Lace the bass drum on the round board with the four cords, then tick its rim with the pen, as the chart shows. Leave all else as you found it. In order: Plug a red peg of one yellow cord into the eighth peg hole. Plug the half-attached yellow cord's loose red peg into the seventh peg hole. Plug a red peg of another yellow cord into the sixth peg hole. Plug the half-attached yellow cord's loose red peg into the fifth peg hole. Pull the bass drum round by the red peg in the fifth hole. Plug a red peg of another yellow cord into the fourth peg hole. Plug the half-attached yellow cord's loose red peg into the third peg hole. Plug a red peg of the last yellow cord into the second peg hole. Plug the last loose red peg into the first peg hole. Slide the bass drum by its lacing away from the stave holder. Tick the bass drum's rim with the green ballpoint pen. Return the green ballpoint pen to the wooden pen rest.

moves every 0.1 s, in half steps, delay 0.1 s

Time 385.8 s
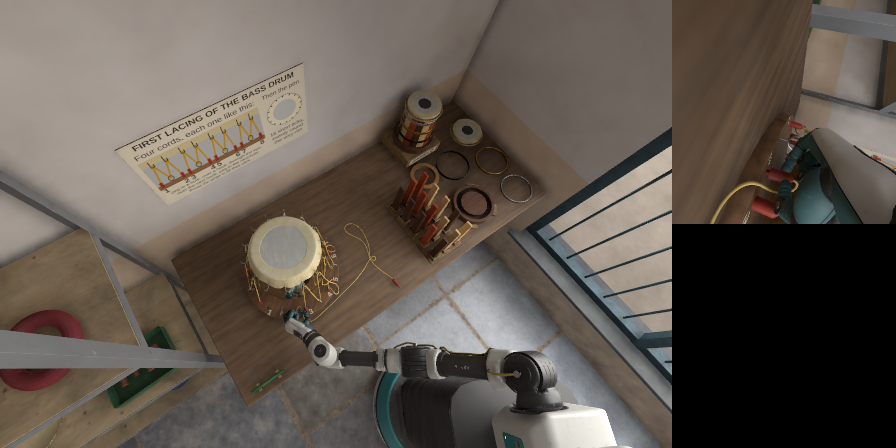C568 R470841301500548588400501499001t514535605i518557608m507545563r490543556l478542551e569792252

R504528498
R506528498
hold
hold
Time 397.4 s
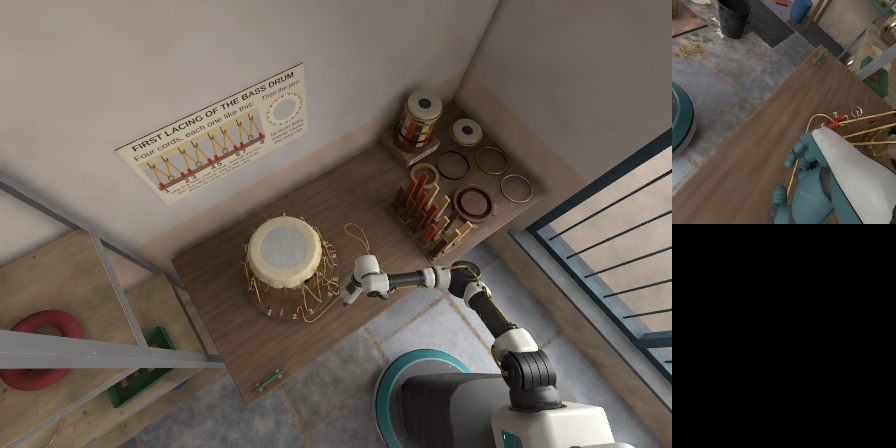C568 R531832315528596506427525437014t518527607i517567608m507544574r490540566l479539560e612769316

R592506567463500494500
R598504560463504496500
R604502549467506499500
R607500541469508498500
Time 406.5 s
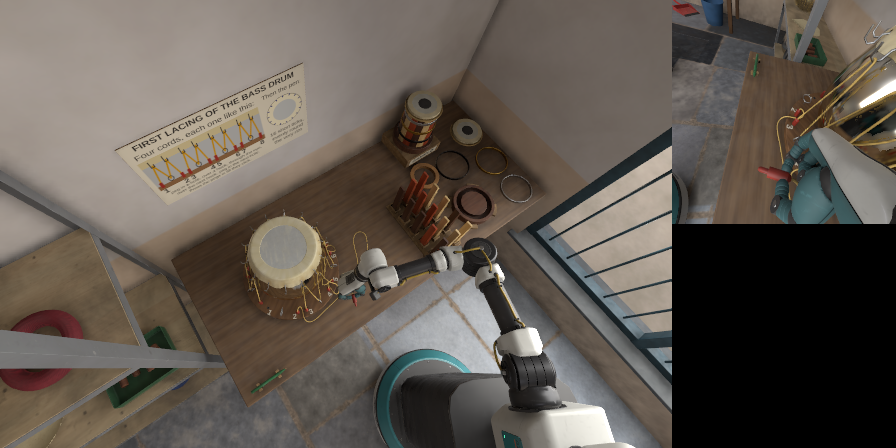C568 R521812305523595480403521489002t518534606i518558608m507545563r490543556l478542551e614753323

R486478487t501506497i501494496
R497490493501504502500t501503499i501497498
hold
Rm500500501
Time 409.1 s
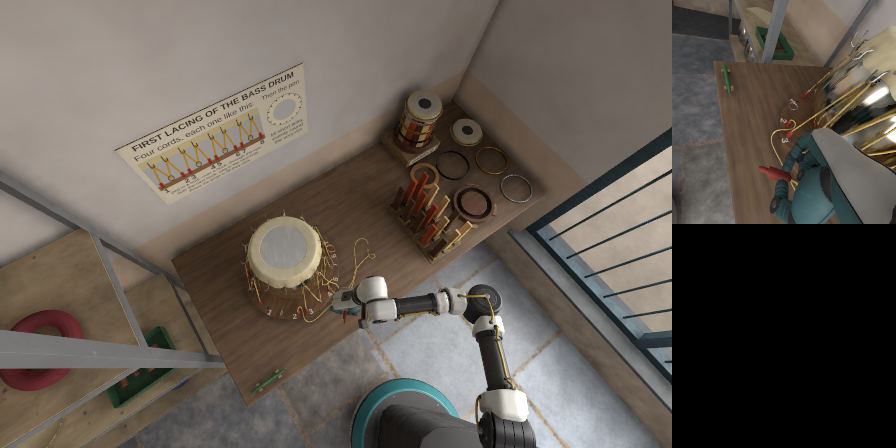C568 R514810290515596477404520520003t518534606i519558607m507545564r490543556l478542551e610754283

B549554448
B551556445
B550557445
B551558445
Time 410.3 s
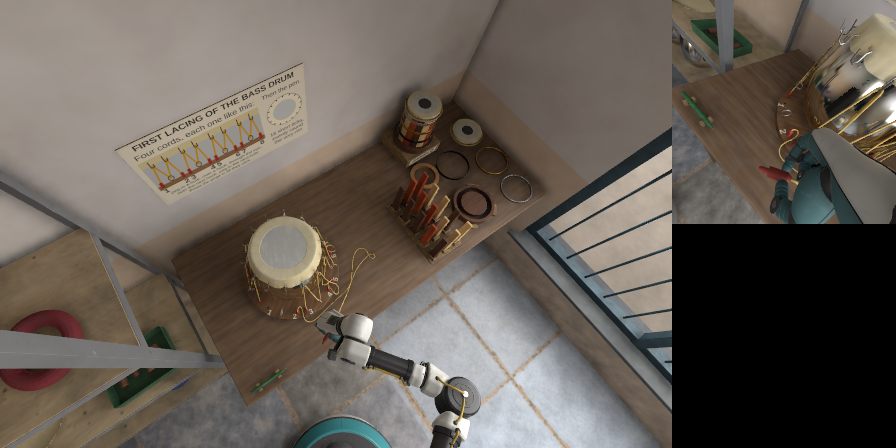C568 R499810273503596472424520561003t518534606i519558607m507545564r490543556l478542551e581754223

B542548454
B539545457
B536541461
B533538465
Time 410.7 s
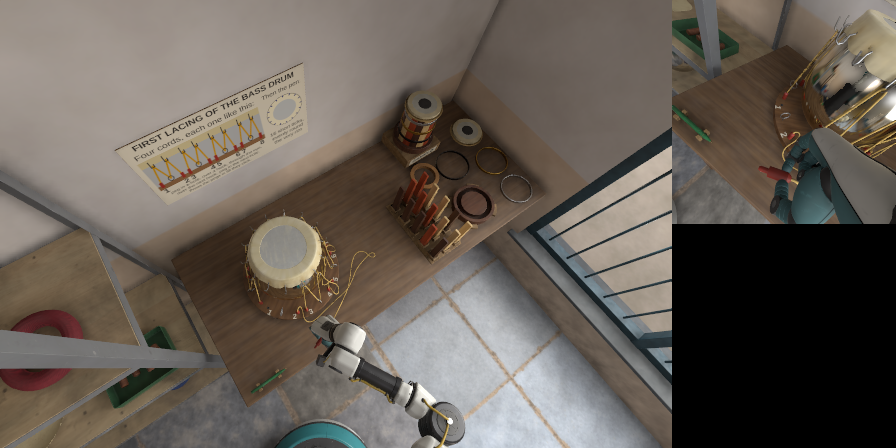C568 R493810270499596472432520570003t518534606i519558607m507545564r490543556l478542551e569754210

B530535467
B526531471
B522525476
B518522480
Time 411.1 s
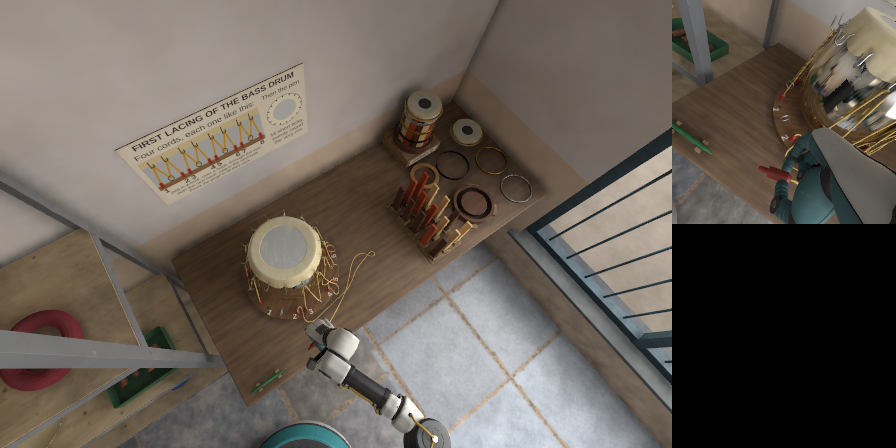C568 R489810268497596472438520576003t518534606i519558607m507545564r490543556l478542551e560754202

B514517484
B510513488
B506507493
hold
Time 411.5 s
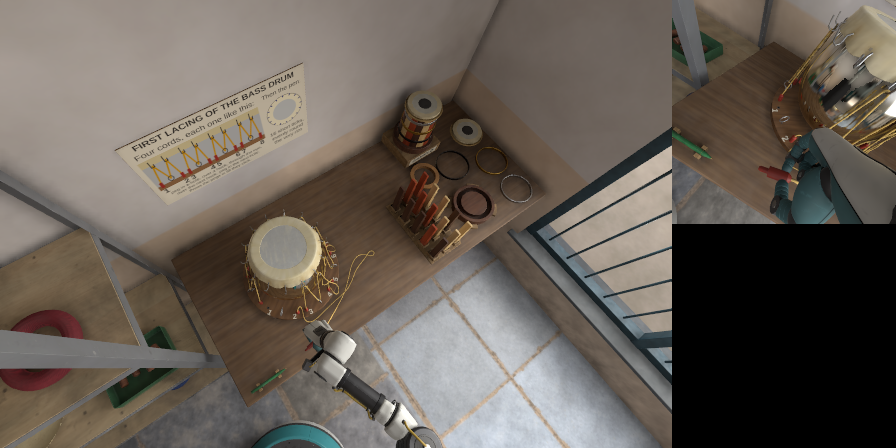C568 R487810267496596473441520578003t518534606i519558607m507545564r490543556l478542551e556754199

hold
hold
hold
hold
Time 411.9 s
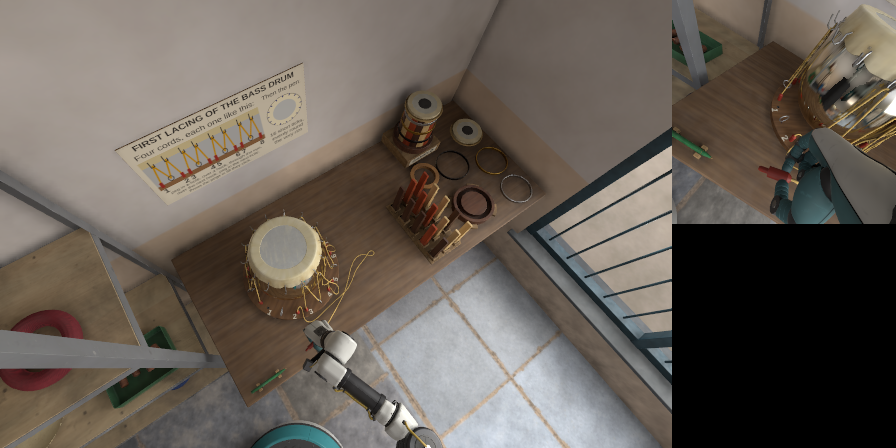C568 R488810267496596473441520578003t518534606i519558607m507545564r490543556l478542551e556754199

hold
hold
R499500498
R501512497e501506502
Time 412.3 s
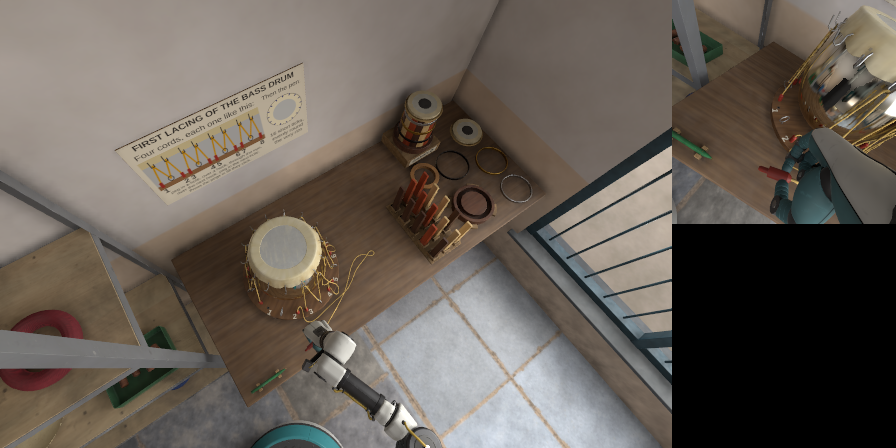C568 R487810267496596473441520578003t518534606i519558607m507545564r490543556l478542551e555755199

R501528497e502510506
R499540498t501504498i500497499e503514507
R497538499e506500513
R497522499e507454521
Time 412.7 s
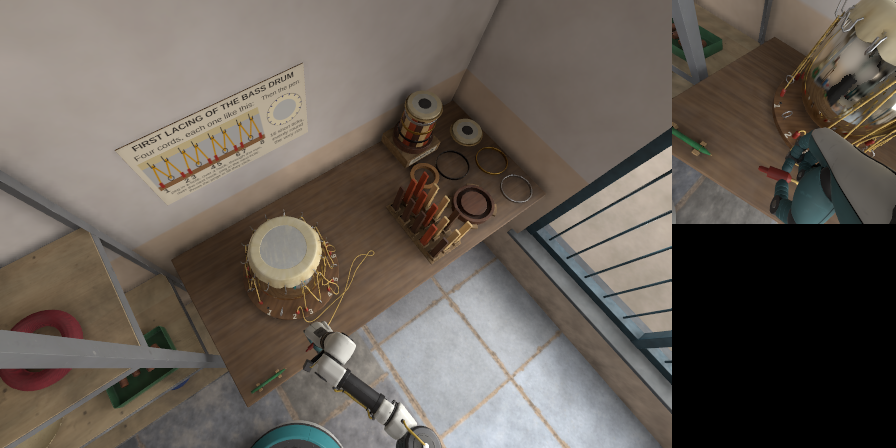C568 R488818267496596472441520578003t519534606i518558608m507545564r490543556l478542551e556757200

Re504442520
hold
R499492498
Re500504500
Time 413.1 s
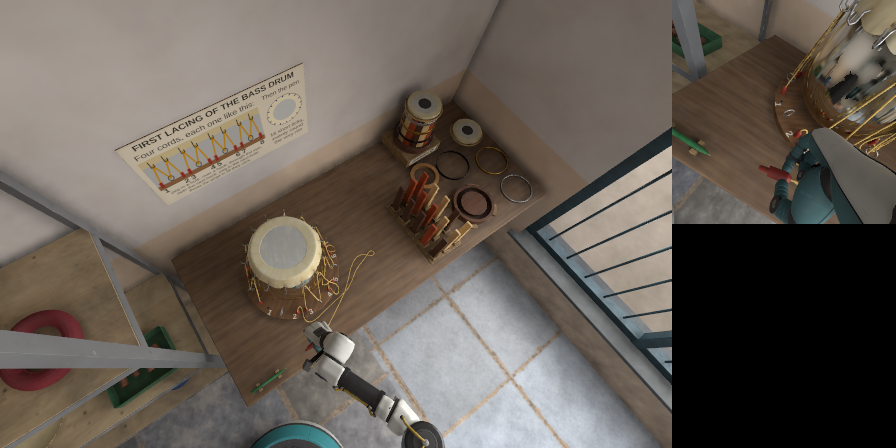C568 R487819267496596473441520578003t519534606i518558608m507545564r490543556l478542551e557749202

hold
hold
hold
R494502502504506500500
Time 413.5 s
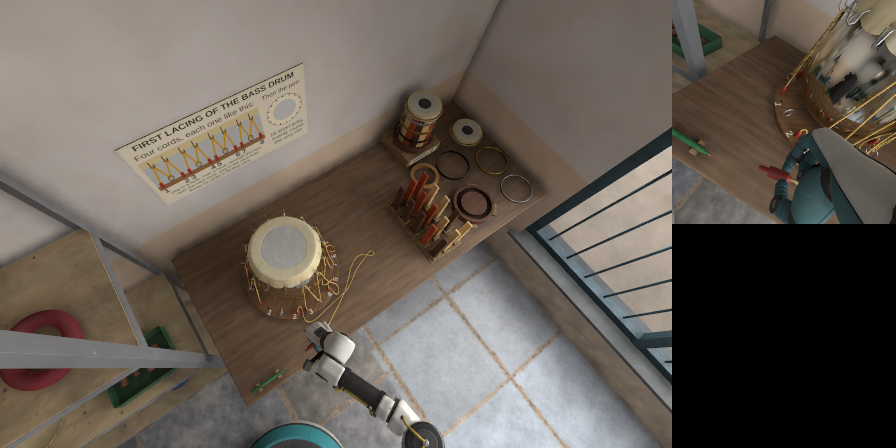C568 R488819267496596473441520578003t519534606i518558608m507545564r490543556l478542551e557749202

R486508508510514502500
R475514513515522504500
R468516516519528505500
R468514516522530506500
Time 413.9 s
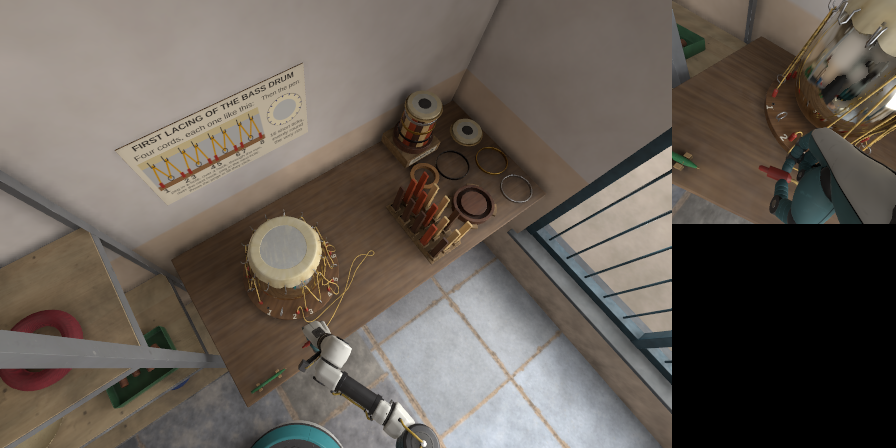C568 R483822271490598482452511587003t519534606i518558608m507545564r490543556l478542551e555767198

R469508514525532507500t500505498i501495498
R471504508525532507500t500506497i501494497m500500499
R474504505523532508500t500507497
R477502503523532508500t501508496i501493496
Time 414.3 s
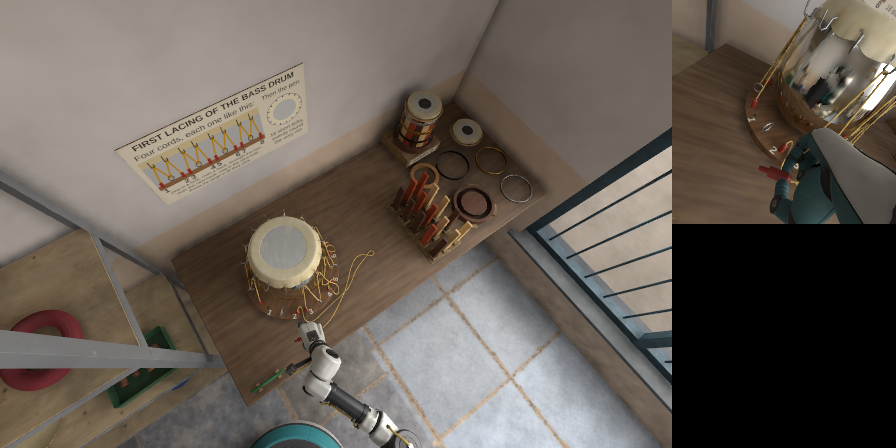C568 R477823274483599501473494596003t518534606i518558608m507545563r490543556l478542551e547787190

R481500502525532507500t501509496i501492496
R482498499525530507500
R483496496523530508500t501509496i502491496
R482494495523532508500
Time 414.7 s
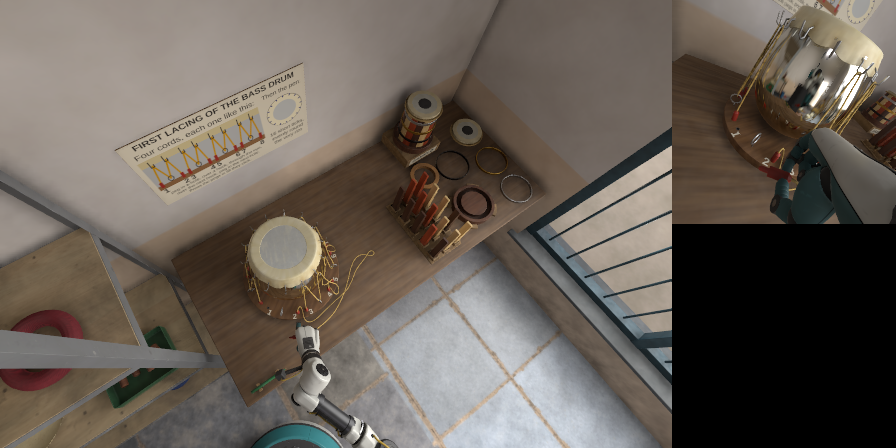C568 R474823275480596521495478597002t519535606i518558608m507545563r490543556l478542551e536803181

R482490495522532506500
R482482499520528506500
R485468505518524505500
R489442520511516504500t501508496i501493496
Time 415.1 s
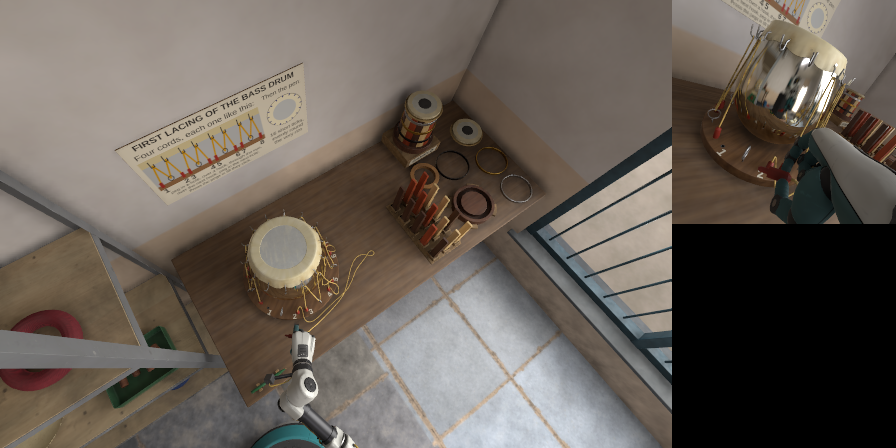C568 R470820275481591538516465592002t519535606i519557608m507545563r490543556l478542551e521813174

R492416536t501505498i500495498r500500499
R495398548502502499500i500496498
R495394548t500504498
R493392540m500500501r500500501
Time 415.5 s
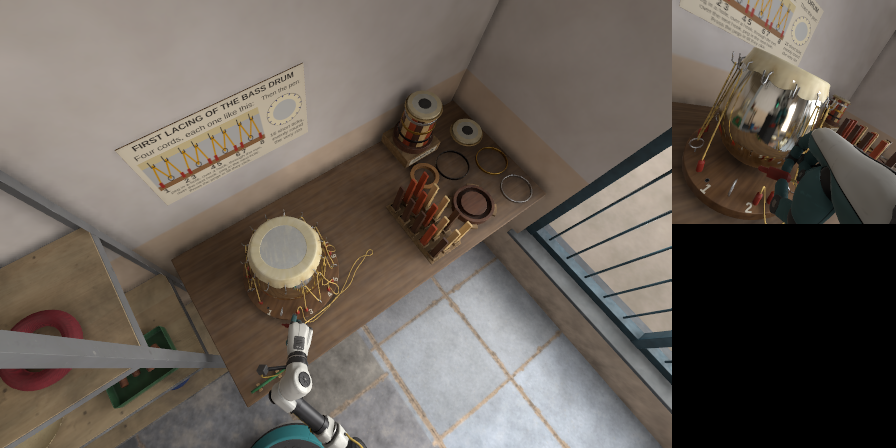C568 R469802284482590540519463591002t519534606i519558608m507545563r490543556l478542551e515809187

R495388533
R497386523
R498386516
R498394516
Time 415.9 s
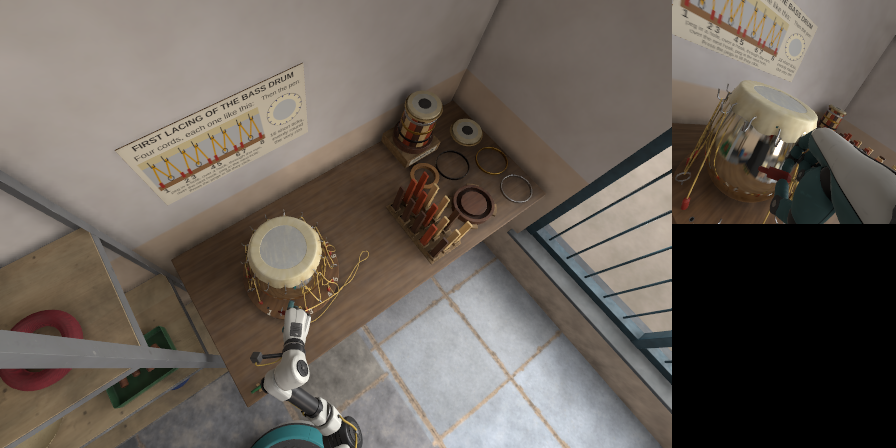C568 R468780290482590540519463591003t519534606i519558608m507545564r490543557l478542551e508801202

R498408525
R496446545
R492480562
R491502569
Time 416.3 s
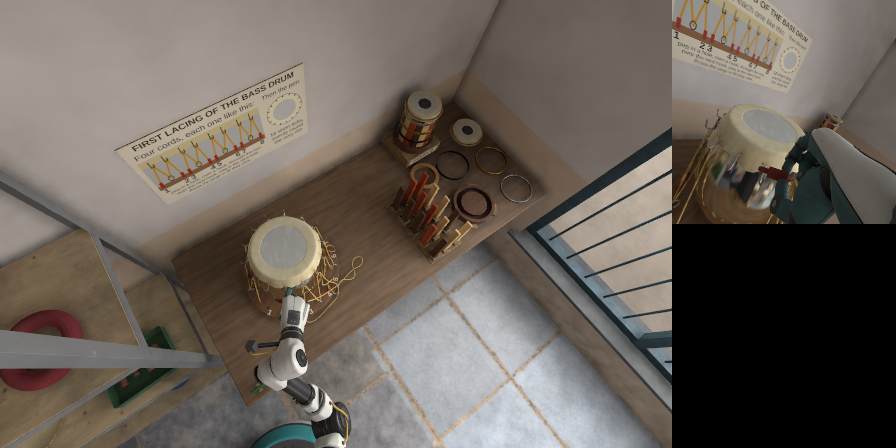C568 R468768299482590540519463591003t518534606i519558608m507545564r490543557l478542551e500793211

R491502569t501506498i501494497
R488502562t501507497m500500499r500500499
R484500553t501508497i501493496
R472500532t501509496i502492495
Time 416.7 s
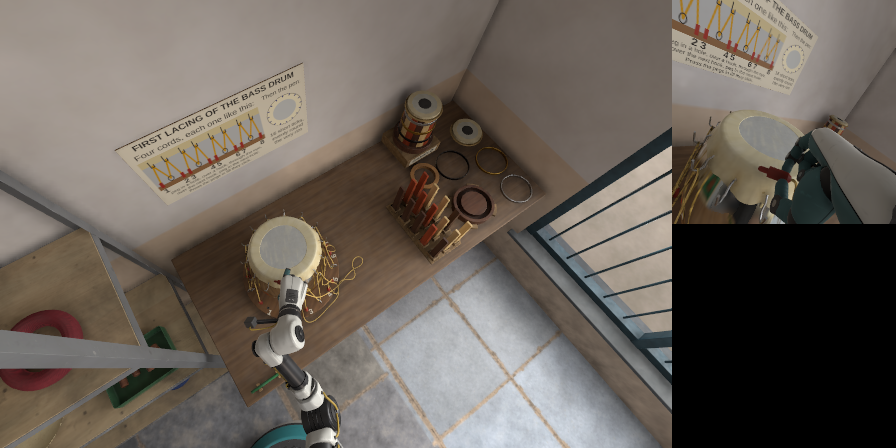C568 R465769313482590540519463591002t519534606i518558608m507545563r490543556l478542551e492788216

R461498510i502491495
R457500486t500508496i501492496
R462504468t500505498i500495498r500501500
R471508449t500504498i500496498
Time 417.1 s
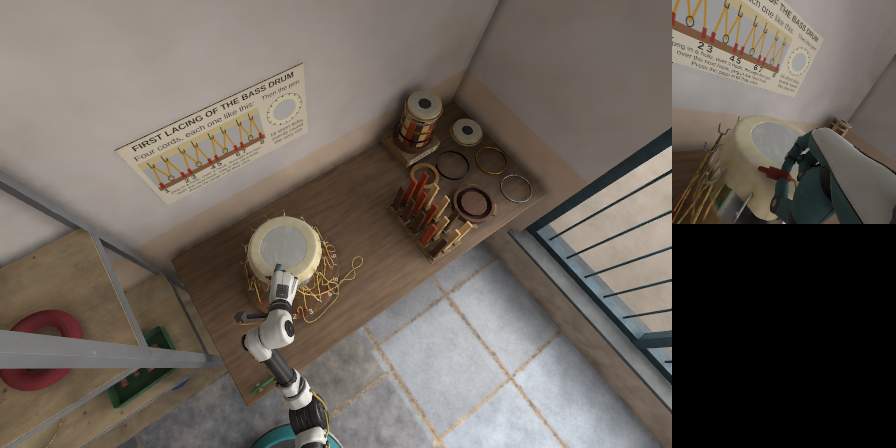C568 R458770312482590540519463591002t518535606i518558608m507545563r490543556l478542551e484789214

R477514438
R482526434m500500501
R488540438t501505498i501495497
R495556443501500497500t501506497i501494497
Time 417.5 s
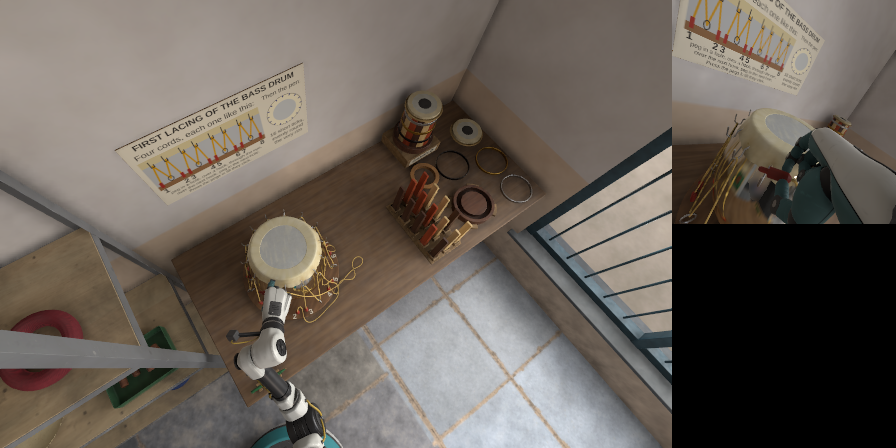C568 R454776300482590541519462591002t518534606i518558608m507545563r490543556l478542551e483798206

R503568451504500494500t501505498i501495497m500500499
R515582463507500491500t501504498i501496498
R527594473509500485500m499500500
R536602478510500483500m500500501
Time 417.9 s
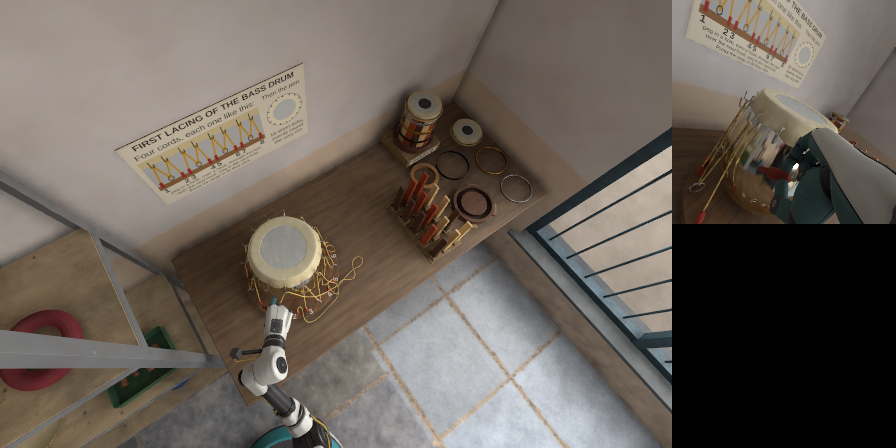C568 R457792292488589545517457589003t519534606i519558608m506545563r490543556l478542551e490809193

R537604480512500482500t500504498
R534602483512500482500
R530600485511500484500
R522592495506500489500
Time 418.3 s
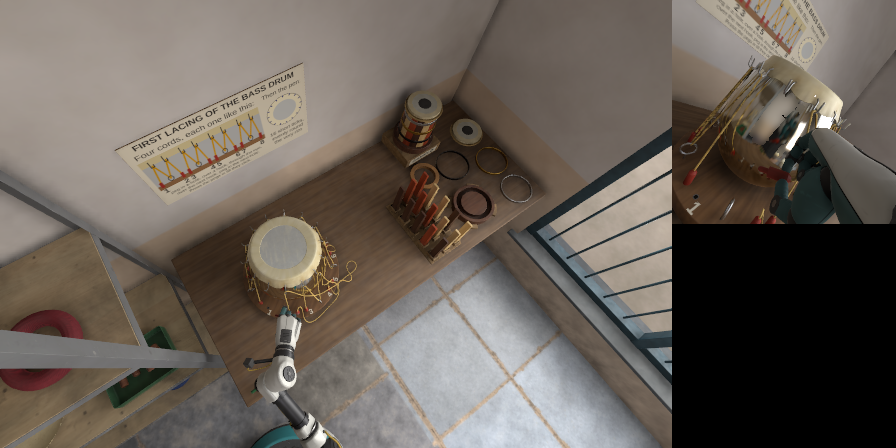C568 R465814289499586551511449585003t519534606i519558608m507545564r490543556l478542551e501816180

R513582505
R505562511
R501546508
R499520503
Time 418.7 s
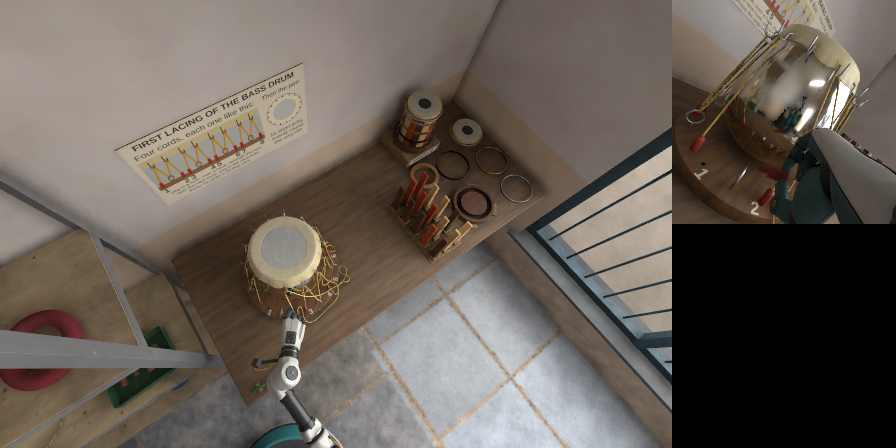C568 R466828291501585552510448585003t519534606i519558608m507545564r490543556l478542551e503817177

hold
hold
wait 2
R502494499
hold
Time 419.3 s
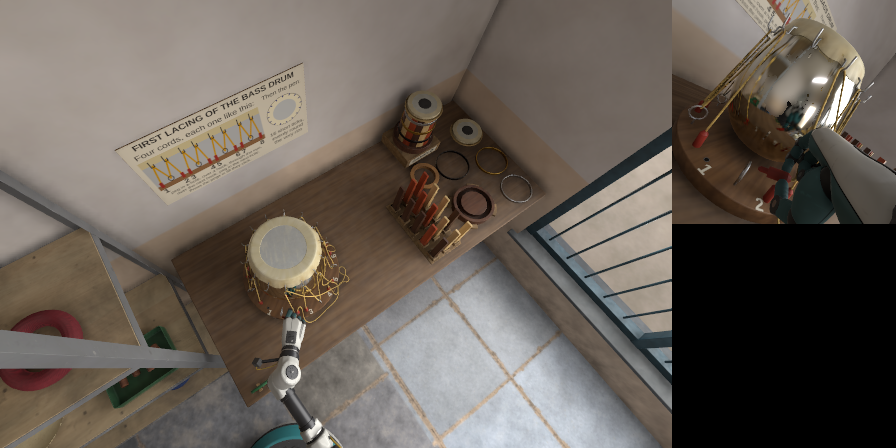C568 R467829291501585552510448585003t519534606i519558608m507545564r490543556l478542551e503817177

hold
hold
R499504503502502499500
R501512506503502501500
R499524513503502501500
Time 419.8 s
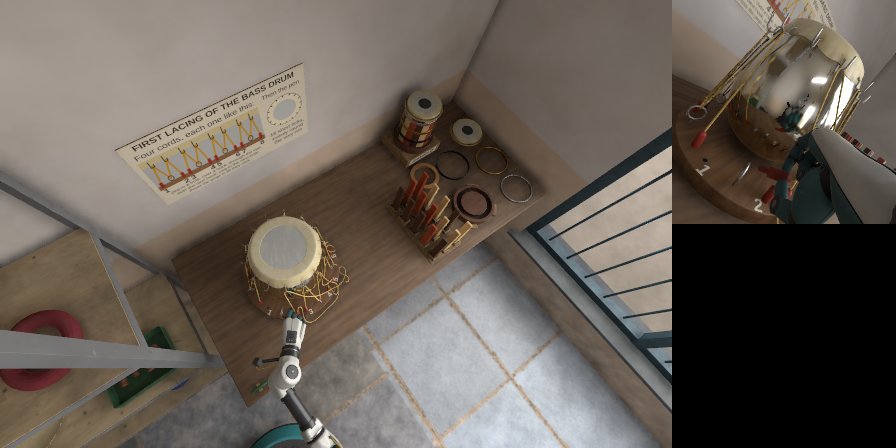C568 R467830292502585553510447584003t519534606i519558608m507545564r490543556l478542551e502817177

R499530518503504503500
R495530518503502503500
R490524511503500503500
R483514507502498504500
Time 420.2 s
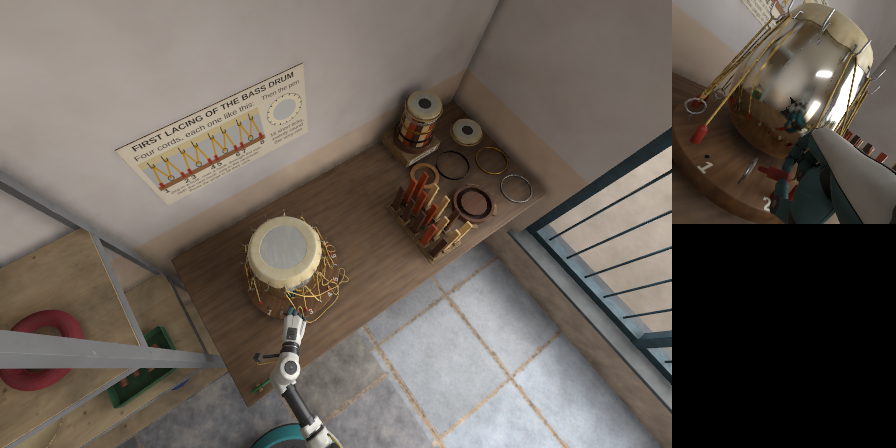C568 R466837296501584554512446583003t519534606i519558608m507545564r490543556l478542551e500816179

R480510504502496504500
R483506505502496504500
R488506503
R494500501501498502500
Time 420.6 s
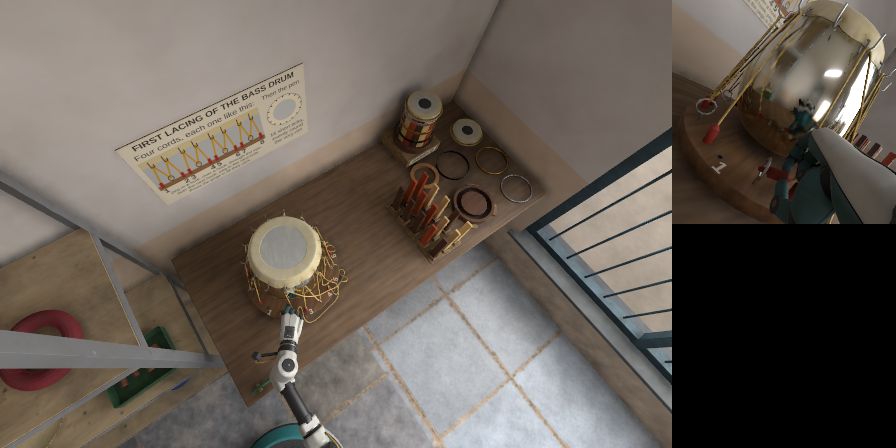C568 R462839297498584555512446583003t519534606i519558608m507545564r490543556l478542551e498816180

hold
hold
hold
R499496498
R494498501
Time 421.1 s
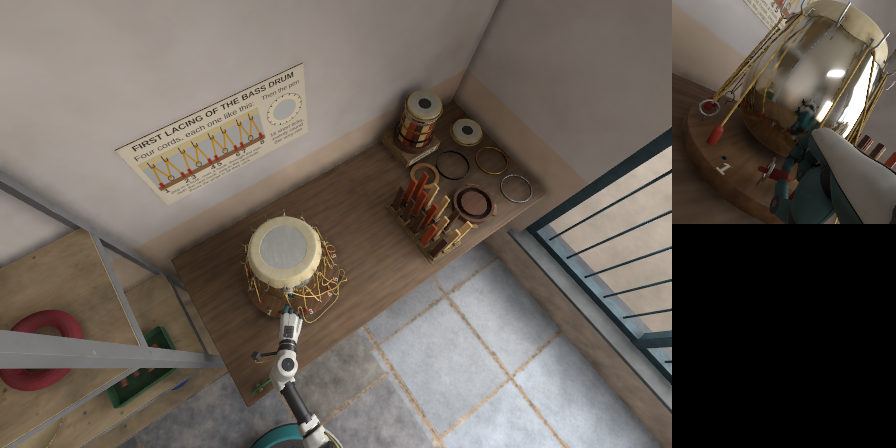C568 R462840297497583555512446583003t519534606i519558608m507545564r490543556l478542551e498816180

R490498502
R487500501
R489500500
R491500500
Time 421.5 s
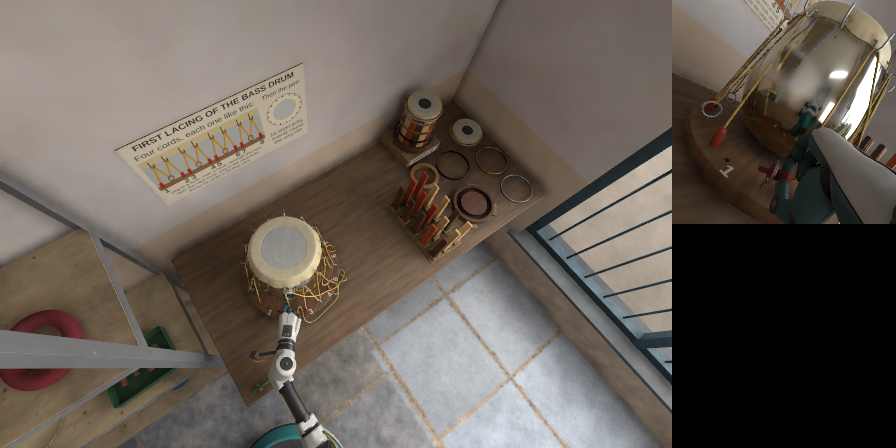C568 R460840298497583555512446583003t519534606i519558608m507545564r490543556l478542551e496816180

R494498501
R493498499
hold
R496496500
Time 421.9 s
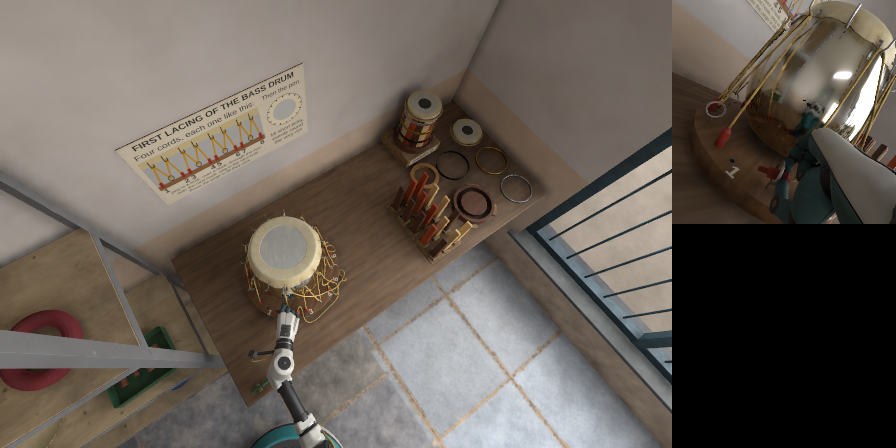C568 R459841298497583555512446583003t518534606i519558608m507545564r490543556l478542551e495816181

R497496499t500505498i501494497
Rt500506497
R499496498t500507497i501493496m500500499
R499496498
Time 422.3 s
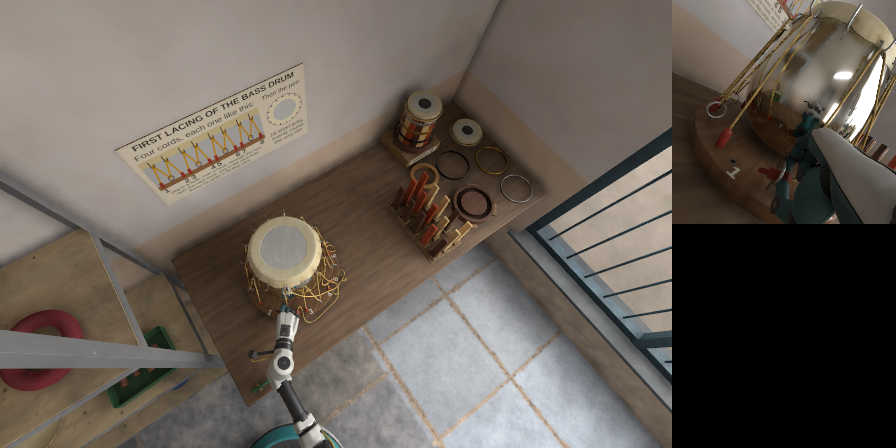C568 R459841299497583555512446583002t518534606i519558608m507545564r490543556l478542551e494816181

hold
Rt501507497
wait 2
Rt501506497i501494497m500500501
Rt500501499i500500499m500499504r500498503l501498502
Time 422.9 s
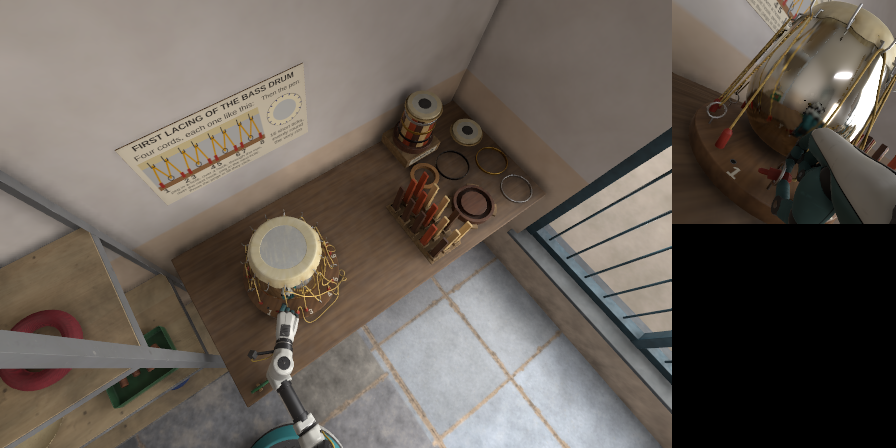C568 R459841299497583555512446583002t517534606i518557608m507545563r490543556l478542551e494816181

Rt500495500i499506500m500499506r500498507l501498507
Rt500493502i499509500m500498508r500498508l500498505
Rt500492502i499509500m500499507r500499506l500499503
Rt500496500i499507500m499500506r500499503l500500502
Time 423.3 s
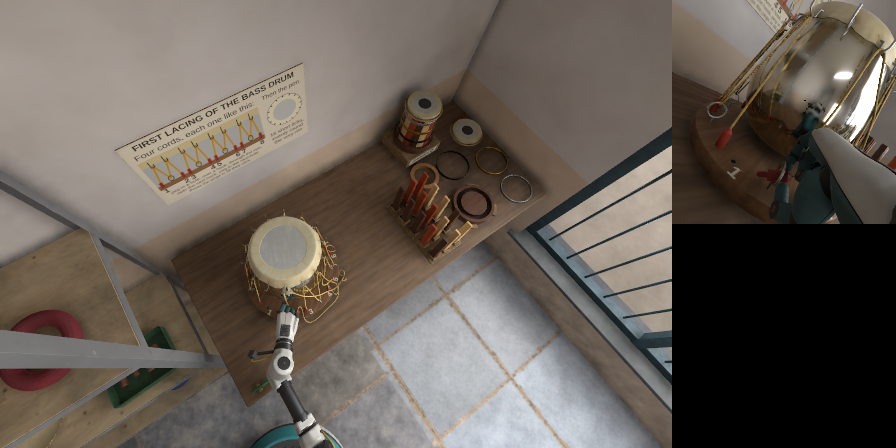C568 R459841299497583555512446583012t517528607i517566607m507543571r490541564l478539557e494816181

Rt500499499r500500502
Ri500500501r500500501
Ri500498500l500500502
hold
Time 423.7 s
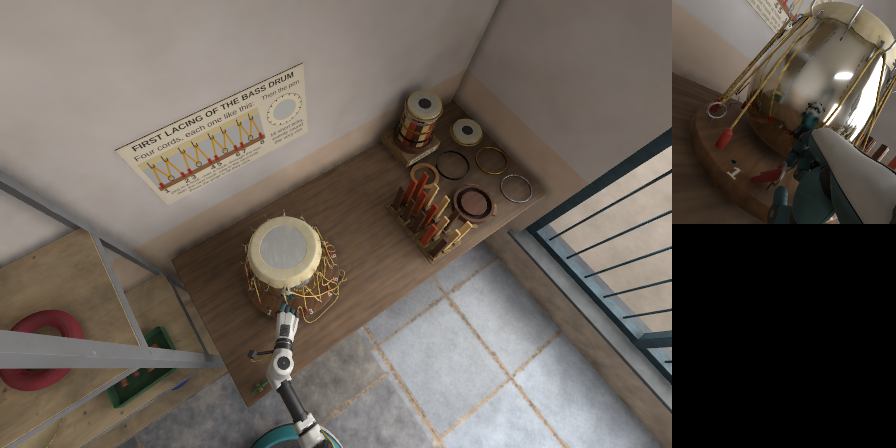C568 R458841299497583555512446583014t517527606i517568608m506543574r490540566l478539558e494816181

hold
R501496497
R503492497
R502488495
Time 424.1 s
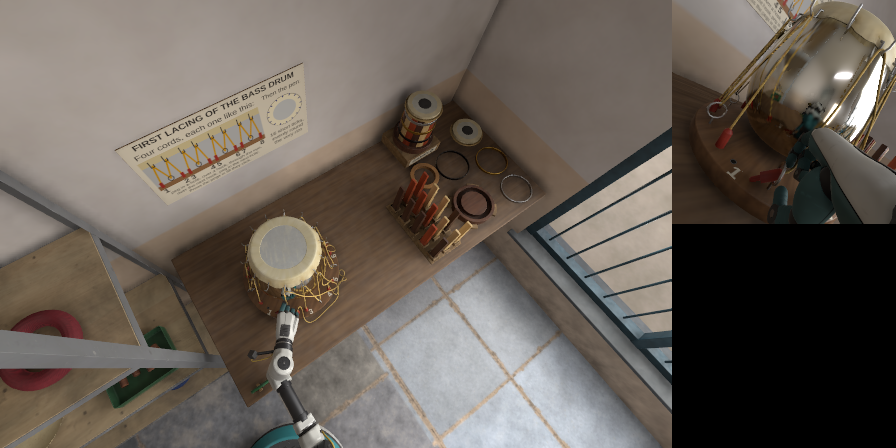C568 R459841298497583555512446583014t517527606i517567608m506543574r490540566l478539560e495816181

R500484491
R501480487
R498476481
R495476474
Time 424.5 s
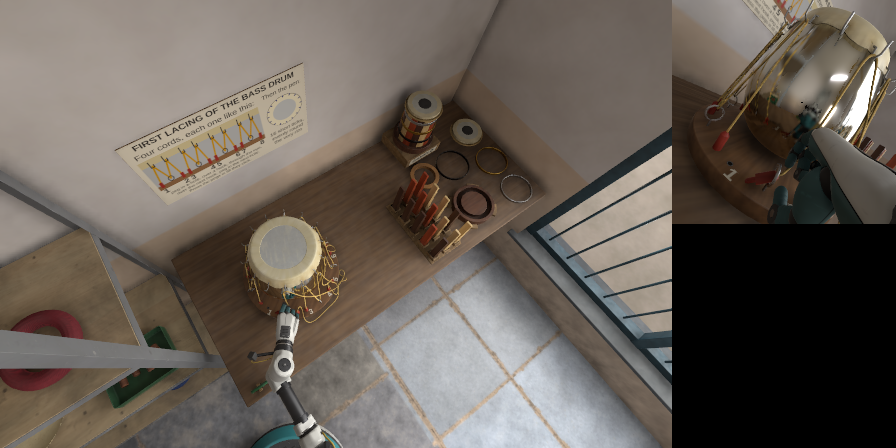C568 R459837296497583555512446583014t517527606i517567608m506543574r490540566l478539560e496816179

R494478470498502496500
R491482474496504491500
R488488483492506482500
R485494491488508472500
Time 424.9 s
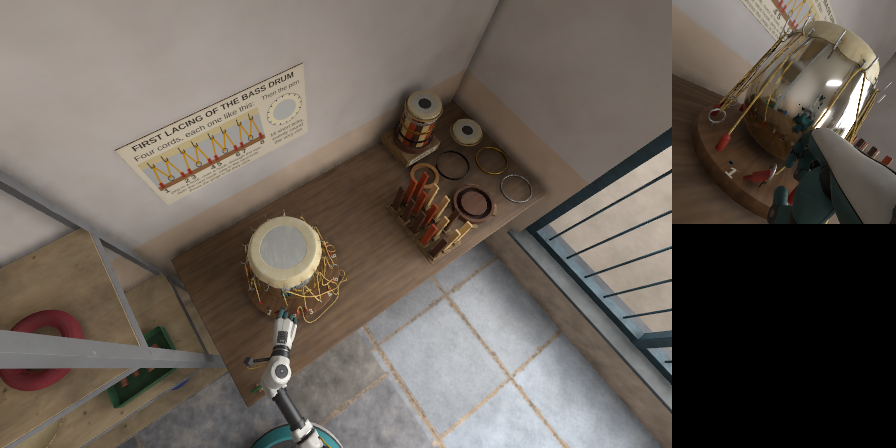C568 R458835292504585553510447584014t517527606i517567608m506543574r490540566l478539560e492817176

R483496496486508467500
R484500498483510466500
R486500497483510466500
R484500498485510465500
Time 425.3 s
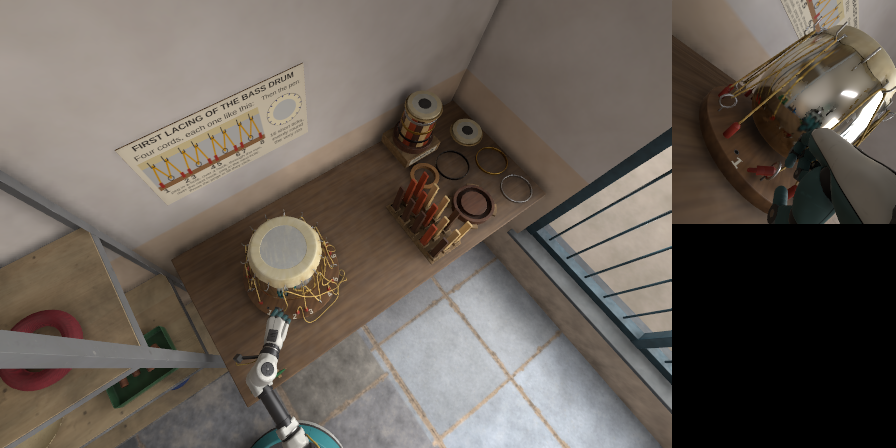C568 R455835291527587542504455589014t517527606i517567608m506543574r490540566l478539560e481815180

R484500498485510465500
R484500498486510467500
R486500497484510468500
R486502497484510468500
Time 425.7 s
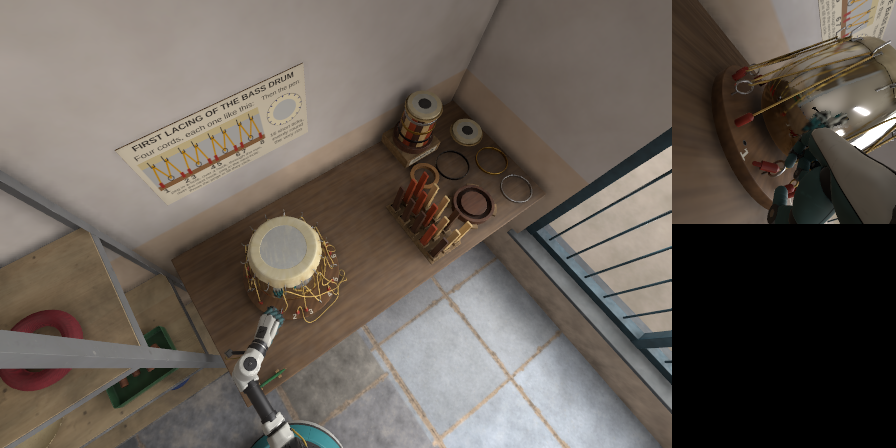C568 R453836291550581530501465594014t517527606i517567608m506543574r490540566l478539560e470810185

R485502500486508467500
R486504502486508469500
R490506511489508474500
R491510526493506483500
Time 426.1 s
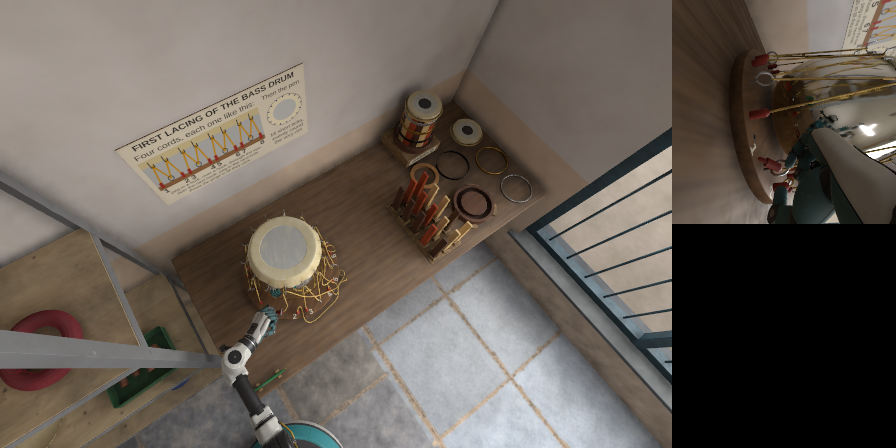C568 R451837291568571519500474596014t517527606i517567608m506543574r490540566l478539560e462803191

R496512532496502491500
R498510531
R500508520
R500500509
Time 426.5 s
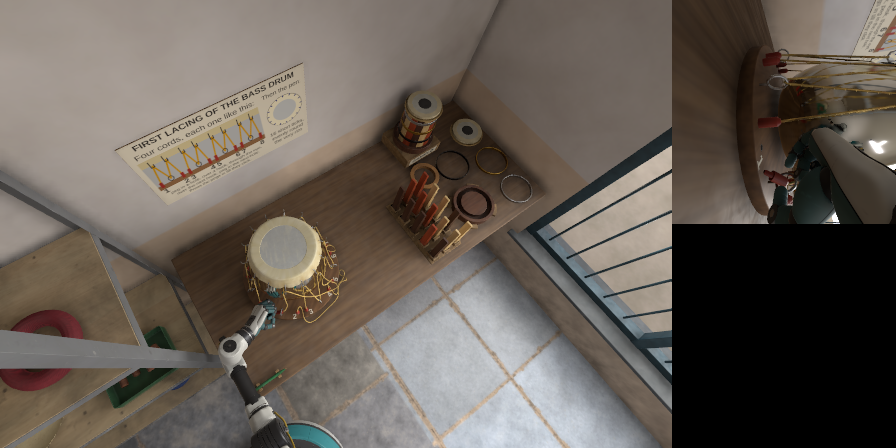C568 R451840298571568517500476597014t517527606i517567608m506543574r490540566l478539560e458794199

hold
hold
hold
hold
hold
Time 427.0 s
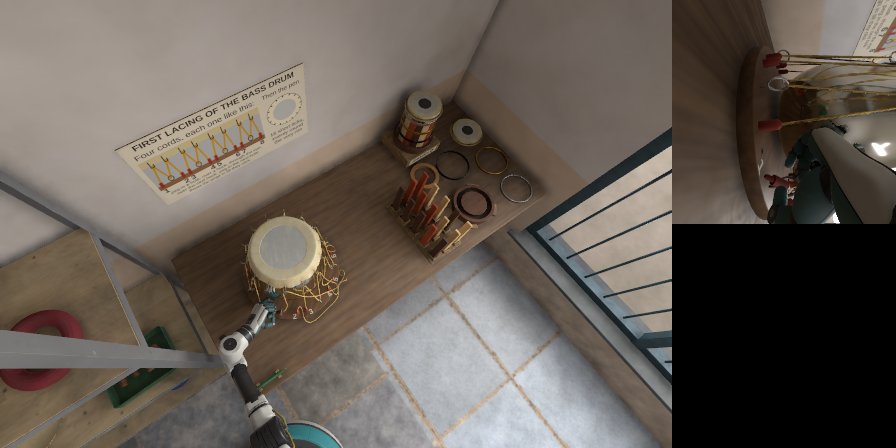C568 R451840298571568517500476597014t517527606i517567608m506543574r490540566l478539560e458794200

R503498497499500498500
R506500498498500496500
R508502499499500494500
R510502498499500492500
R510502498499500492500
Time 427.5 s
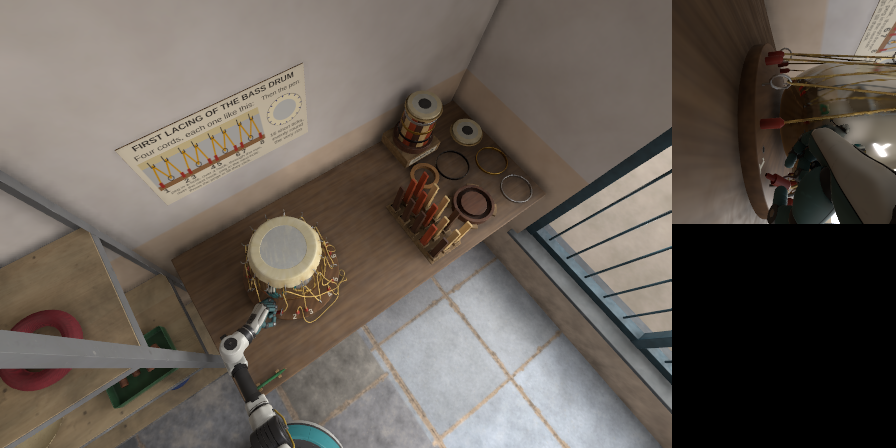C568 R452841298573566517499476597014t517527606i517567608m506543574r490540566l478539560e458793200

R510502498499500494500
R510502498
R510502498499500498500
R511502500
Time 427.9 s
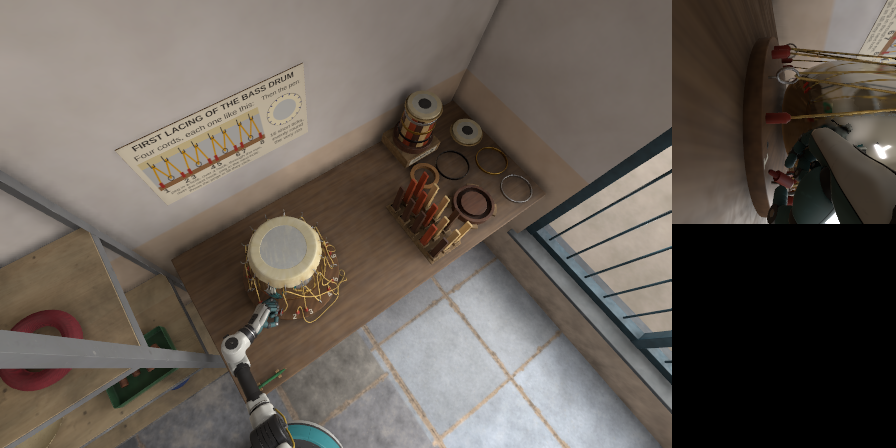C568 R454842298575564516499477597014t517527606i517567608m506543574r490540566l478539560e459793201

R508502499
R508502499
hold
hold
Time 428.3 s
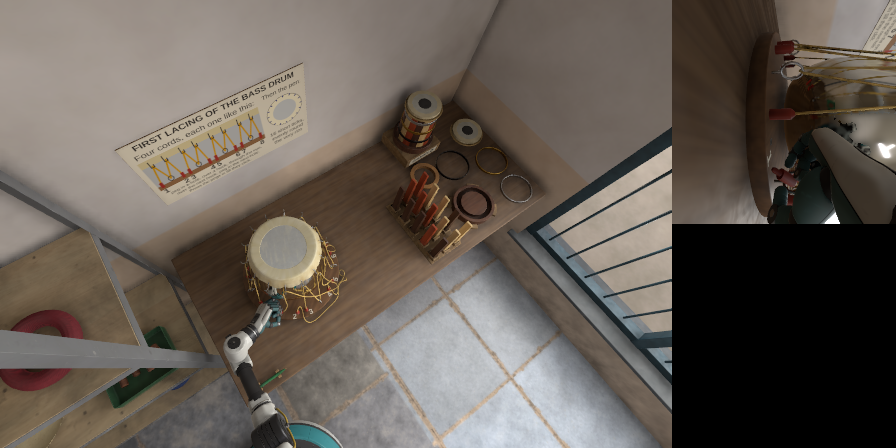C568 R456844299576563516499477597014t517527606i517567608m506543574r490540566l478539560e459793202

hold
hold
hold
R500496496
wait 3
Rt501504500i501495500
hold
